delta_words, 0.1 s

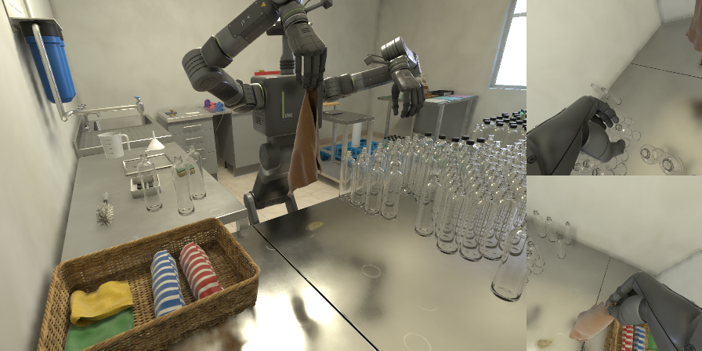R 128 57 743, 9 98 18, 31 14 -94, 0, tips 14 42 124, 22 52 126, 2 49 125, -13 47 121, -27 49 110. L 457 182 957, 0 100 0, -16 0 99, 31, tips 15 -23 124, 21 -70 125, 4 -70 125, -13 -71 122, -28 -73 109. Base. Camera 604, -2 38 93, 100 4 0

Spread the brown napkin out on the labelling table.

R right 0 ccw 3t504532484i497480491m502492496r500500500l500501500 L left 2 near 3 tipnear 1 ccw 1 tipleft 2 close 1t500499500i500501500m500500500r500500500l500499500 B500500500
